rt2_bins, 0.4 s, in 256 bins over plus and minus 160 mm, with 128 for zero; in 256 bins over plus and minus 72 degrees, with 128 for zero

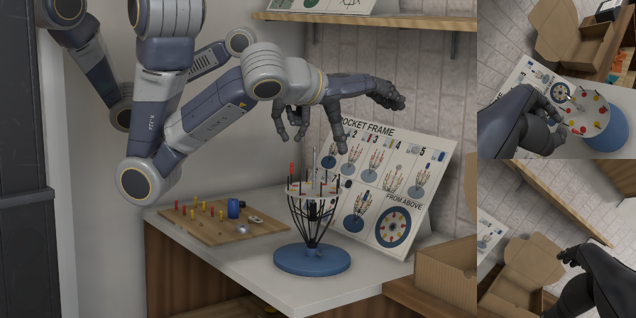R 380 -359 377, 57 -9 -82, 81 -14 58, 96, tips 15 -12 123, 21 106 124, 4 106 125, -13 107 122, -28 104 102. L 515 -31 285, 0 0 -100, -74 67 0, 2, tips 15 -34 123, 16 -58 124, 6 -43 72, -10 -40 65, -21 -39 59. Base. Camera -487 -1110 597, 60 76 -24, 78 -62 0

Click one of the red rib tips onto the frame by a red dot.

0 128 128 128 128 128 128 0 128 128 128 128 128 128 128 128 128 128 128 128 128 128 128 128 128 128 128 128 128 243 128 135 131 127 120 131 128 128 132 128 128 131 128 129 130 128 128 128
